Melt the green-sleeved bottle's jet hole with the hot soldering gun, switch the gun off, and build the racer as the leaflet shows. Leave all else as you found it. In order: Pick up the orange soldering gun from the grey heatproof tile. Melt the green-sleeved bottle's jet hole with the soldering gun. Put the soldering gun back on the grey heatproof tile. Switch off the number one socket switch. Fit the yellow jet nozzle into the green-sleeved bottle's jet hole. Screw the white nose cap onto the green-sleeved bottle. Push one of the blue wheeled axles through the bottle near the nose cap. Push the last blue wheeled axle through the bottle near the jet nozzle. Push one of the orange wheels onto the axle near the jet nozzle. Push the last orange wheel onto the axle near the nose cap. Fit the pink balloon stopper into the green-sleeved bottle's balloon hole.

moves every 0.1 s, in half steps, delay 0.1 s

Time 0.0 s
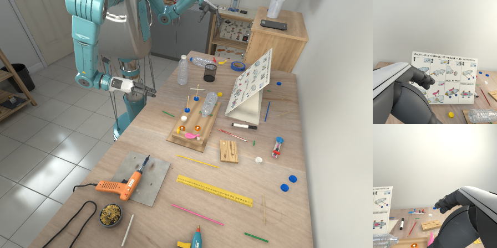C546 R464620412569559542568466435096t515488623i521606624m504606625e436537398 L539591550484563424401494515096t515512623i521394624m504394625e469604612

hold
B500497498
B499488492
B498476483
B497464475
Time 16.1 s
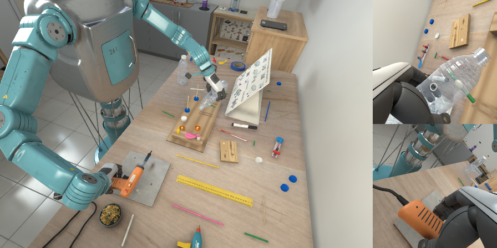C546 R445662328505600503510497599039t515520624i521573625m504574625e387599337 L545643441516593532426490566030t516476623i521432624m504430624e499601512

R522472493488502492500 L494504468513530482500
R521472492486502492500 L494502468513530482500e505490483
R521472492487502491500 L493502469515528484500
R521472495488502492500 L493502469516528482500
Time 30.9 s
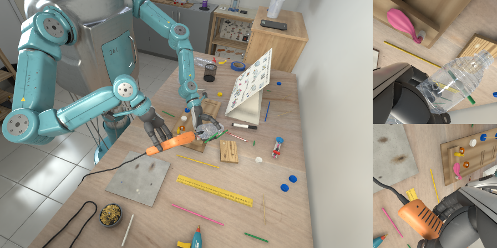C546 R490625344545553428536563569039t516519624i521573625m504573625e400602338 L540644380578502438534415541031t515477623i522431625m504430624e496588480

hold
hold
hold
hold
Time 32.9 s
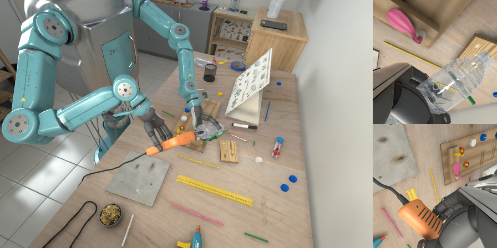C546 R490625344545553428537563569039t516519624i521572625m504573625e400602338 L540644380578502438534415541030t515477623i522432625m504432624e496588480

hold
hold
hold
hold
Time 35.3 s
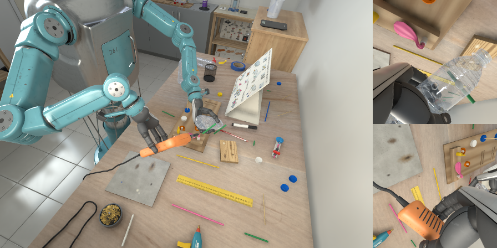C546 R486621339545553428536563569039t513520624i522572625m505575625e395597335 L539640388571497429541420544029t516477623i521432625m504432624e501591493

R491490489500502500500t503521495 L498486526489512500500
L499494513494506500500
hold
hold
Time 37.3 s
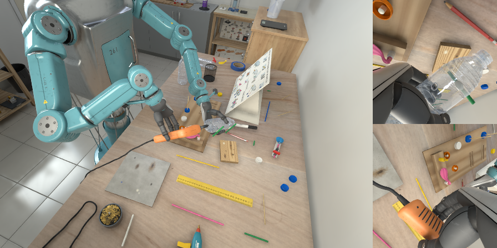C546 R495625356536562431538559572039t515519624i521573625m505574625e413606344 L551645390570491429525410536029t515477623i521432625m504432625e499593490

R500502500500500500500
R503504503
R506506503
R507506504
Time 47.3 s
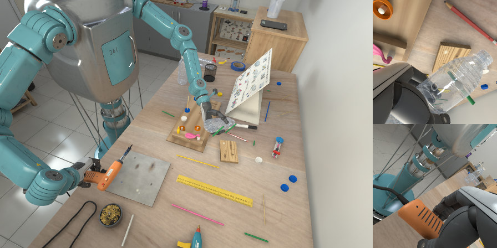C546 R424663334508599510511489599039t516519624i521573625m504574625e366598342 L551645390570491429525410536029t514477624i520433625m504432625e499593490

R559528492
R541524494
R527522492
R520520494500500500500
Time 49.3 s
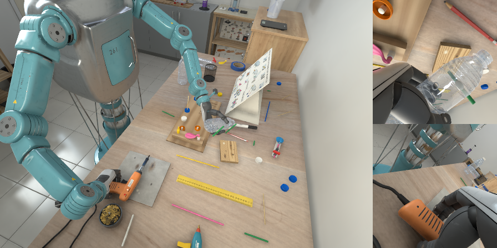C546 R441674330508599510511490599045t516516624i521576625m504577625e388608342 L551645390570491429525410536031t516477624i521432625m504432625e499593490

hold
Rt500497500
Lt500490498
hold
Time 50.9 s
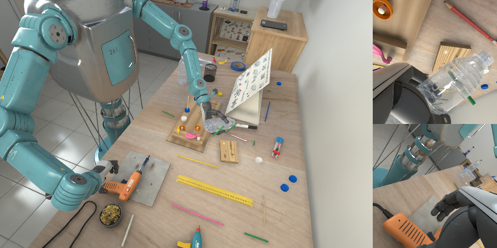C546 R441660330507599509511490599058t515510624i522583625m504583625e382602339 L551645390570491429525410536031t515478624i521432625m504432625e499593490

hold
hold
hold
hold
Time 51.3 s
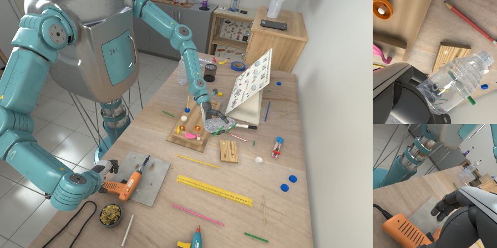C546 R441660330508599510511490599058t515510624i522583625m504583625e382602339 L551645390570491429525410536031t515478624i521432625m504432625e499593490

Ri500501500m500499500
Rt500495501i498507501m500490497
Rt500487501i496512501m500471481
Rt500482500i495518499m501465463
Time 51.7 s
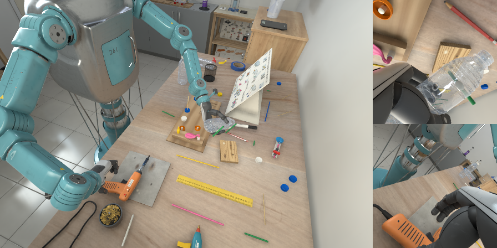C546 R441660330508599510511490599060t515507625i521588626m504577623e382602339 L551645390570491429525410536031t515478624i521432625m504432625e499593490

Rt500483498i496515498m502474458
Ri497510498m502488471
Rm501496488
Rm500498493 Lt502489498i499509498m500503499
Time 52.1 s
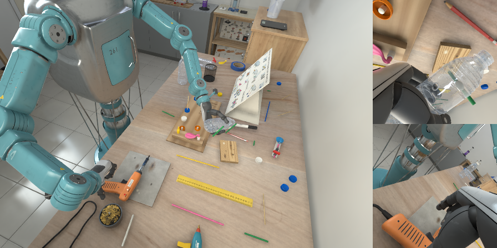C546 R441660330508599510511489599071t515489623i516605624m506545579e382602339 L551645390570491429525410536031t515478624i521432625m504432625e499593490

hold
R499498499499502499500t500505501i500494501
R497496494498506496500t500510501i500489501m500500499
R495494490498514490500t500513501i500488501e475502507
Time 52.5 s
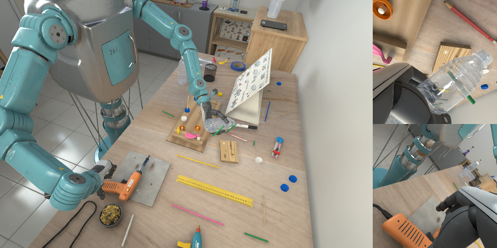C546 R441659329509599509512490599066t515491624i515600626m506543574e382601339 L551645390570491429525410536031t516478624i521432625m504432625e499593490

R491492486499520486500t500513500
R489492482498526482500t500512500i500492499
R489490479498528479500t500512500i500491499
R488488481498528479500t500513500i500490500
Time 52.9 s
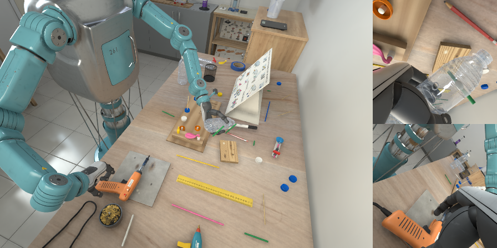C546 R440658327519598506524489596046t515505624i515589626m506543574e374601340 L551645390570491429525410536031t516478624i521432625m504432625e499593490

R488488481496528478500t500511500i500488500
R489488479496530478500t500510500i500488500
R489488479498530479500t500509500i500493500
R489490479496528480500t500502499i500497499m500500499
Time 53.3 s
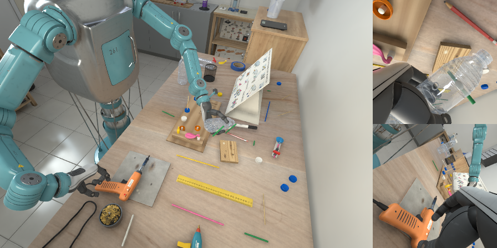C546 R438655321537593497545485588024t515519624i515573625m506543574e364603346 L551645390570491429525410536031t516478624i521432625m504432625e499593490

R489490482495528479500t500498500i500498500m500501500
R489490482496530478500t500502500i500497500
R488488481498530479500t500504500i500496500m500500499
R489488479498528479500t500501500i500499500m500500501
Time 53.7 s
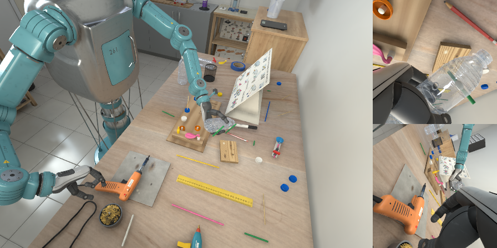C546 R436652317549586486560479577021t515522624i516571625m506544574e357607355 L551645390570491429525410536031t516478624i521432625m504432625e499593490

R491490481496528478500t500502500i500498500m500499500
R491490481495530479500t500506499i500494499m500500499
R491490481496530480500t500501500i500499500m500501500
R492490482498528479500i500501500m500500501e501532550
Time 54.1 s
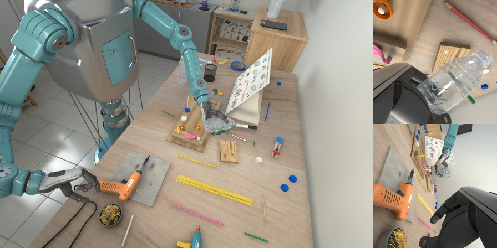C546 R435650313556578474570472566016t515525624i516568625m506543574e353613364 L551645390570491429525410536031t516478624i521432625m504432625e499593490

R492490482496528478500m500500501
R491490481496530478500
R491490481496530478500
R491490481498530479500
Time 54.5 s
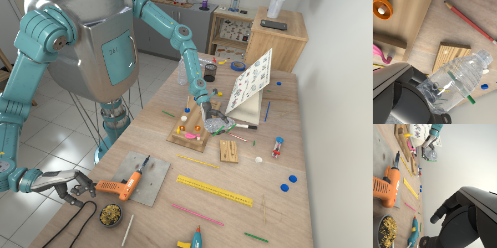C546 R433647307561567458578460548017t515524624i516569625m506544574e353619374 L551645390570491429525410536031t516478624i521432625m504432625e499593490

R491490478499530480500
R490490472501530482500
R487490467502530483500 Lt500489498
R486490462505532483500
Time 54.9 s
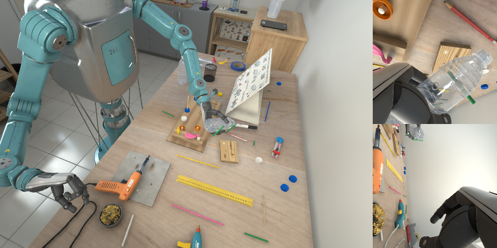C546 R431644301559559445580448531017t515524624i516569625m506544574e356624382 L551645390570491429525410536031t516478624i521432625m504432625e499593490

R484492461508532483500
R483492460509532484500
R484490458508532486500
R484490458506532484500e527516509
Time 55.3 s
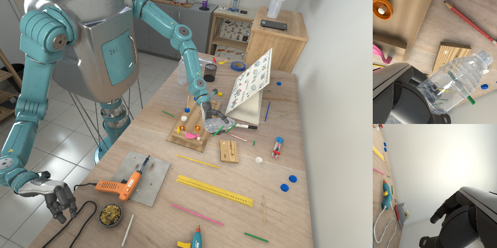C546 R427642292552556435578438509017t515524624i516569625m506544574e360627386 L551645390570491429525410536031t515478624i521432625m504432625e499593490

R484490458508530483500e529514507
R484492458509532484500e524510503
R484490458508532486500
R484490458508532486500
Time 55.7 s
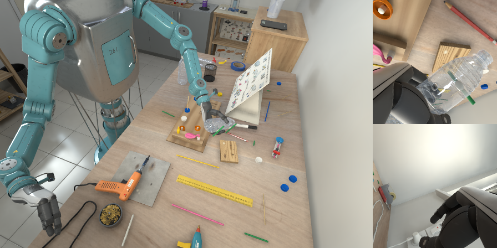C546 R423640283542554427569429487017t515524624i516569625m506544574e365630387 L551645390570491429525410536031t515478624i521432625m504432625e499593490

R484490458509532484500
R485490457509532484500
R485490457508532486500
R484492458508532486500e498496479
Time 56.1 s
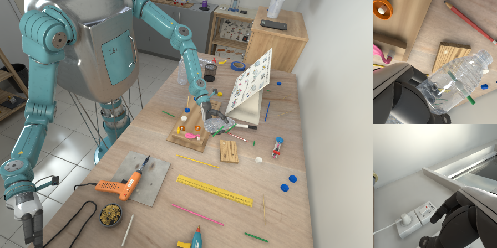C546 R419638274531555423556423468017t515524624i516569625m506544574e367630385 L551645390570491429525410536031t515478624i521432625m504432625e499593490

R484488458506530484500e535510489
R485484457505530483500e595528497
R485488457508532483500e634530499
R484494458509532484500e641518491
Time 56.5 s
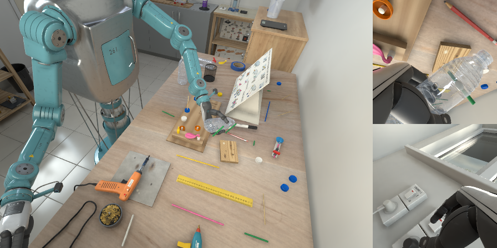C546 R416635264520556419537420454017t515524624i516569625m506544574e376632382 L551645390570491429525410536031t515478624i521432625m504432625e499593490

R486496460511532485500e628502482
R487496467508526488500e603490480
R491496478507518493500e573488483
R495498487504510496500
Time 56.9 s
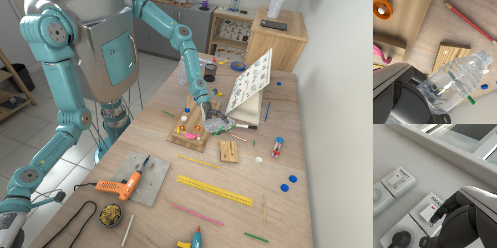C546 R413634256510559420518420443017t515524624i516569625m506544574e401633379 L551645390570491429525410536031t515478624i521432625m504432625e499593490

R497498494501506499500
hold
R500500500
hold
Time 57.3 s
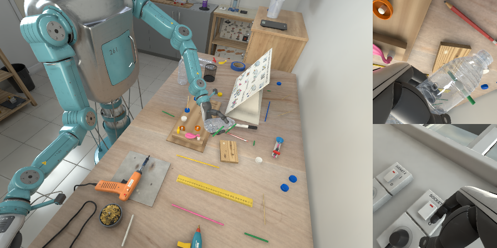C546 R412634255508560421515421441017t515524624i516569625m506544574e407632378 L551645390570491429525410536031t515478624i521432625m504432625e499593490

R508500494
R522502482
R531502472
R531502466
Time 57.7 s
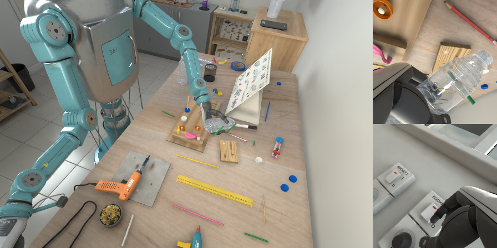C546 R415634253508560421515421441017t515524624i516569625m506544574e408632376 L551645390570491429525410536031t515478624i521432625m504432625e499593490

R518500468500498500500
R503500476
R495500479
R494500480
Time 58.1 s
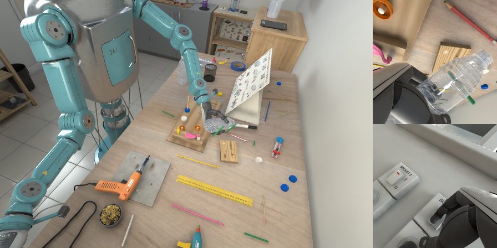C546 R418634247508560421516421441017t515524624i516569625m506544574e408629370 L551645390570491429525410536031t515478624i521432625m504432625e499593490

R494500486i499502500
hold
R499502504i498505501
R507502525i498506501
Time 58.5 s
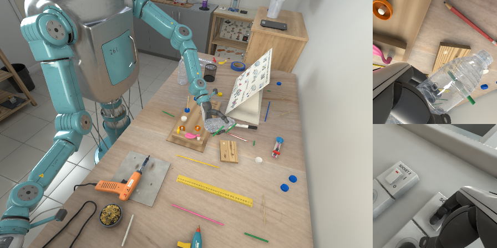C546 R418634245509560421516420442015t515524624i516565624m506544574e406628368 L551645390570491429525410536031t515478624i521432625m504432625e499593490

R513500536i498506501
R514500538i500501500
R510500525
R503502511i501498500e499504513
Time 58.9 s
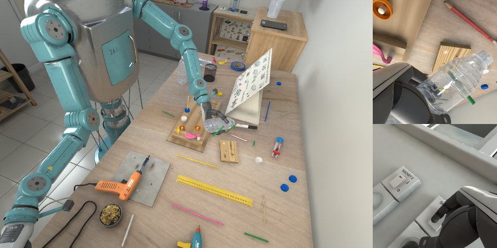C546 R420634252508560421516421441018t515524624i515571625m506544574e411630374 L551645390570491429525410536031t515478624i521432625m504432625e499593490

R500500503
Ri500499500
hold
hold
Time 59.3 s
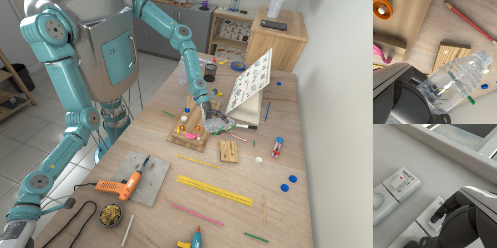C546 R420634253508560421516421441017t515524624i515570625m506544574e411630376 L551645390570491429525410536031t515478624i521432625m504432625e499593490

hold
R506496500497500500500
R519484503492496503500
R537470513485492505500
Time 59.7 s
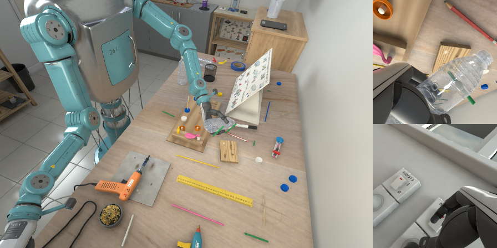C546 R421634253508559420516420443017t515524624i515570625m506543574e411630376 L551645390570491429525410536031t515478624i521432625m504432625e499593490

R556458522479490505500
R576452535475486504500e477512519
R594454551473482503500e467514524
R605466569476480500500
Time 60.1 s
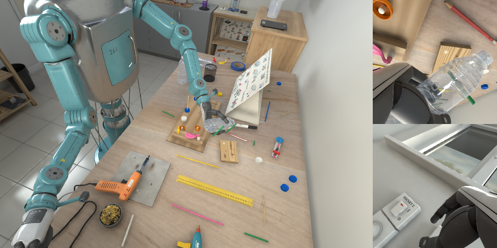C546 R435624258514546412524412458017t515524624i515570625m506543574e407632379 L551645390570491429525410536031t515478624i521432625m504432625e499593490

R608482589483478495500e452514532
R606502603491478495500e448512533
R598524615501480493500e445510533
R587544621510480495500e443508532
